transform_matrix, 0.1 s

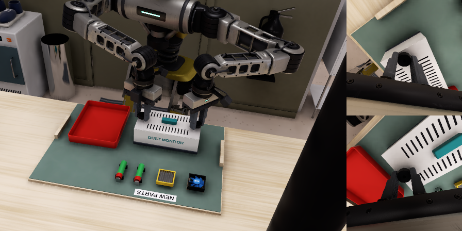R 406 126 937, 0 0 -100, 14 99 0, 25. L 358 302 939, 0 0 -100, 88 -48 0, 26. Camera 1172 513 1614, -74 -27 -62, -40 91 8
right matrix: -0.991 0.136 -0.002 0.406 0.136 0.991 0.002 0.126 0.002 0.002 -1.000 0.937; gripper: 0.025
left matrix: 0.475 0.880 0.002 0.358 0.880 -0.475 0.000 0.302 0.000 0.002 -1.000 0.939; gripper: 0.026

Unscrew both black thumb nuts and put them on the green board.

right matrix: -0.939 -0.345 -0.003 0.405 -0.345 0.939 0.001 0.126 0.002 0.002 -1.000 0.938; gripper: 0.014
left matrix: 0.006 1.000 0.012 0.358 1.000 -0.006 -0.006 0.303 -0.006 0.012 -1.000 0.939; gripper: 0.014
